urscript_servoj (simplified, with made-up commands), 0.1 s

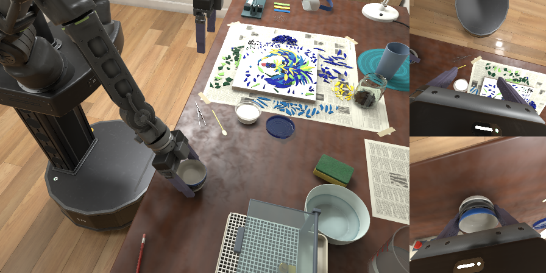R joints -11 38 -33 116 -65 -8 53, 577 -300 780, 50 0 -87, 0 100 1, 85. L joints -38 30 -22 92 -9 67 23, 513 71 991, 0 0 -100, 0 100 0, 110. Torso joints 531. Camera 720 -723 1490, -17 62 -76, 97 26 0
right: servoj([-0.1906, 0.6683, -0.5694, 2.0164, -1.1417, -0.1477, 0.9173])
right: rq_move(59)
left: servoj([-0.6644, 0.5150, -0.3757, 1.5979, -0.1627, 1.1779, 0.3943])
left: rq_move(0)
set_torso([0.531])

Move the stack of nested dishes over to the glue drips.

right: servoj([-0.1908, 0.6682, -0.5683, 2.0158, -1.1419, -0.1455, 0.9170])
right: rq_move(0)
